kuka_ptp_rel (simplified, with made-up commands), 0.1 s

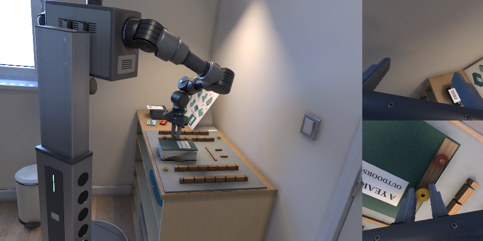R joints 57 45 -94 112 -72 -32 163, 370 -288 92, 0 -1 -100, 18 98 0, 23. L joints 26 -3 19 131 -31 -95 22, 585 342 435, 85 20 -49, 24 -97 2, 110. Torso joints 917. Base. Camera -857 -837 652, 87 37 -33, 43 -89 12

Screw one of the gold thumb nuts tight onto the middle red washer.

R: PTP_REL {A1 0.01, A2 0.01, A3 -0.01, A4 -0.03, A5 0.03, A6 0.03, A7 -0.05}
R: GRIP(37.9)
L: PTP_REL {A1 0.00, A2 0.04, A3 -0.04, A4 -0.03, A5 -0.05, A6 0.00, A7 0.09}
